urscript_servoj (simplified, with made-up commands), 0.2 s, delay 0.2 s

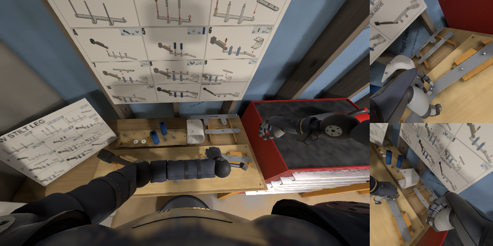R joints 16 108 -45 127 95 -19 -2, 386 -363 251, -1 9 -100, 90 43 3, 3, tips 15 38 125, 21 56 125, 4 56 125, -13 57 122, -28 58 109. L joints 34 -8 -90 81 -3 -85 85, 367 -177 34, 0 0 -100, -99 10 0, 38, tips 15 -11 124, 15 -85 125, 6 -43 74, -10 -40 66, -21 -39 60. Torso joints 852. Base. Camera 124 -3 722, 59 -3 -81, -4 -100 0
right: servoj([0.2858, 1.8809, -0.7911, 2.2115, 1.6596, -0.3242, -0.0374])
right: rq_move(246)
right: set_thumb([0.015, 0.038, 0.125])
right: set_index([0.021, 0.056, 0.125])
right: set_middle([0.004, 0.056, 0.125])
right: set_ring([-0.013, 0.057, 0.122])
right: set_little([-0.028, 0.058, 0.109])
left: servoj([0.5892, -0.1451, -1.5748, 1.4069, -0.0583, -1.4914, 1.4902])
left: rq_move(154)
left: set_thumb([0.015, -0.011, 0.124])
left: set_index([0.015, -0.085, 0.125])
left: set_middle([0.006, -0.043, 0.074])
left: set_ring([-0.010, -0.040, 0.066])
left: set_little([-0.021, -0.039, 0.060])
set_torso([0.852])
set_base([0.000, 0.000, 0.0000])

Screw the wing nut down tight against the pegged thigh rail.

right: servoj([0.2863, 1.8804, -0.7918, 2.2106, 1.6618, -0.3243, -0.0399])
left: servoj([0.5936, -0.1432, -1.5709, 1.4028, -0.0524, -1.4796, 1.4825])
left: rq_move(185)
left: set_thumb([0.015, -0.024, 0.124])
left: set_index([0.016, -0.085, 0.125])
left: set_middle([0.006, -0.044, 0.074])
set_base([0.000, 0.000, -0.0003])
